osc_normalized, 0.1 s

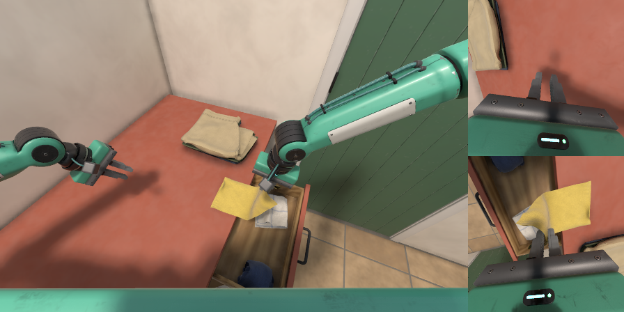R 443 -97 953, 6 15 -99, 38 91 16, 10. L 485 339 973, 31 -39 -87, -68 55 -49, 17. Base. Head 0 48. Camera 133 1 1444, 67 0 -75, 0 -100 0

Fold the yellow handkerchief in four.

[0.018, 0.044, -0.002, -0.056, 0.020, 0.000, 0.99, 0.000, 0.000, 0.000, 0.000, 0.000, 0.000, 0.70, 0.000, 0.000, 0.000, 0.000, 0.000]
